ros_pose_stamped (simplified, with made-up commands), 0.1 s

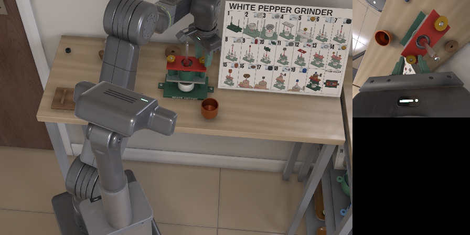R 371 -467 154, 0 0 -100, 98 22 0, 37. Base. Camera -630 86 1372, 54 -25 -80, -41 -91 1
pose: {position: {x: 0.3707, y: -0.4669, z: 0.1539}, orientation: {x: 0.624, y: 0.781, z: -0.001, w: 0.000}}
gripper: {position: 0.0366}
base: {forward: 0.0000, left: 0.0000, turn_left: 0.000}

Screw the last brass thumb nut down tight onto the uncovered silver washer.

pose: {position: {x: 0.3711, y: -0.4666, z: 0.1541}, orientation: {x: 0.424, y: 0.906, z: 0.000, w: 0.000}}
